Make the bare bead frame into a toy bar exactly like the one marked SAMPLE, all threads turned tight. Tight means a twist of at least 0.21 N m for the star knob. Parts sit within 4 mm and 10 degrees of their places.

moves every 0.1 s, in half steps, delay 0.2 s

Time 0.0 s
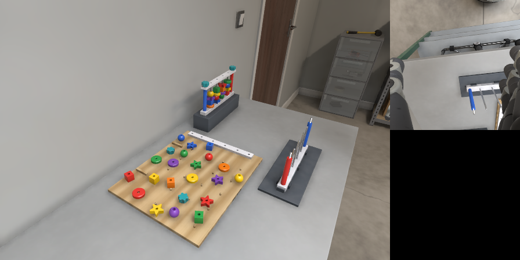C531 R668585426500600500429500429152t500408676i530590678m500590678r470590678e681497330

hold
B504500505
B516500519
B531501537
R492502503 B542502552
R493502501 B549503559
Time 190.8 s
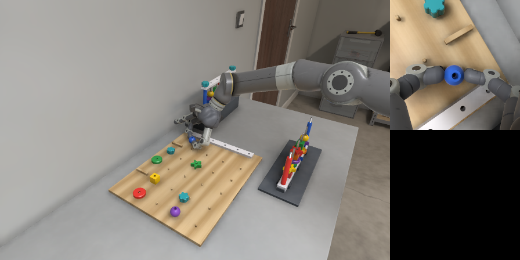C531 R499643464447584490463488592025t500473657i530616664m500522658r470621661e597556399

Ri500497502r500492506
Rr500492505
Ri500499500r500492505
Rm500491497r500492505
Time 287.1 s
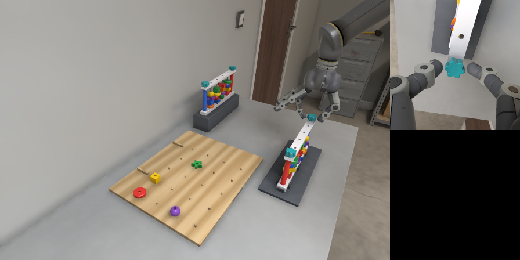C531 R610607454500600500405500533037t500469676i530625657m500529678r470625656e639481379

R502500499500396500500
R500500500500394500500
R500500500500394500500
R500500500500420500500t500506500m500495500
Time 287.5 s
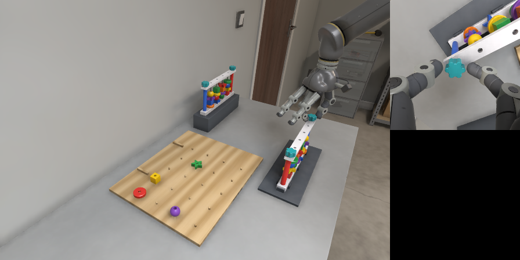C531 R610607454500600500411500454037t500469676i530624657m500529678r470625656e646482381

R500500500500464500500
Rt500506500m500495500
Rt500506500m500495500
R500500500500528500500t500506500m500495500
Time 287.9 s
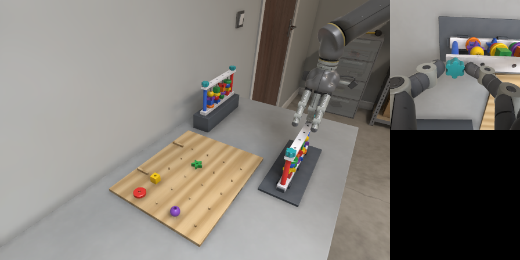C531 R610607454500600500443500418028t500473676i530624657m500525678r470625656e650483382

R500500500500572500500t500501500m500499500
R499500498500600500500t500504498i500498501m500493497r500498502
R499500498500606500500t500509497i500493506m500486495r500493506
R500500500500608500500t500512495i500492506m500482493r500493506
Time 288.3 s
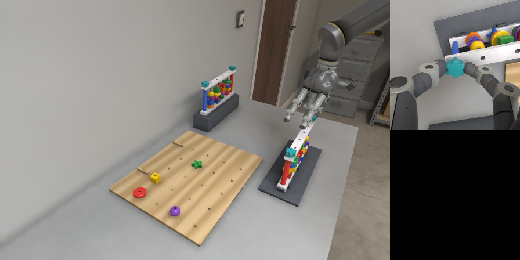C531 R610607454500600500417500444024t500475677i530624657m500523679r470625657e648482382

R500500500500608500500i500492506m500483494r500492506
R500498500500608500500t500512496i500492506m500483494r500492506
R500498500500608500500i500492505r500492506
R500498500500608500500i500492505r500492505
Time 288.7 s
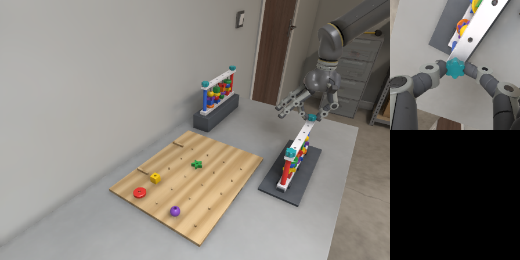C531 R610607454500600500403500524021t500477676i530615664m500522678r470616664e641481380

R500498500500606500500i500492505r500492505
R500498500500606500500i500492505r500492505
R500498500500608500500i500492505r500492505e478500492
R500498500500608500500i500491504r500492504
